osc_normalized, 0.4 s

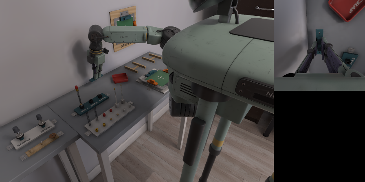R 774 32 71, 23 3 -97, -97 -12 -23, 11. Base. Camera -14 483 567, 58 -57 -58, -71 -70 -3

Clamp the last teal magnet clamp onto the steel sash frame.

[-0.400, -0.346, 0.163, -0.003, 0.004, -0.023, 1.00, 0.000, 0.000, 0.000]
